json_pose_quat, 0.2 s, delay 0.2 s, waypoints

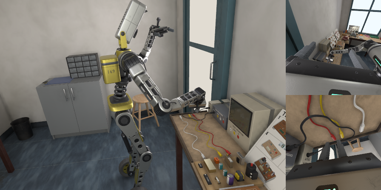R 467 -204 51, 15 48 -86, -95 31 0, 24. L 390 101 588, 10 -99 -12, -98 -8 -16, 110. Base. Camera -144 -1227 666, 21 90 -37, 96 -26 -9
{"right": {"position": [0.467, -0.204, 0.051], "rotation": [0.211, -0.567, 0.781, 0.155], "gripper": 0.024}, "left": {"position": [0.390, 0.101, 0.588], "rotation": [0.401, 0.515, -0.545, 0.526], "gripper": 0.110}, "base": [0.000, 0.000, 0.000]}

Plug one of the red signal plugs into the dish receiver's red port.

{"right": {"position": [0.471, -0.193, 0.018], "rotation": [0.211, -0.563, 0.784, 0.154]}, "left": {"position": [0.390, 0.101, 0.587]}, "base": [0.000, 0.000, 0.001]}
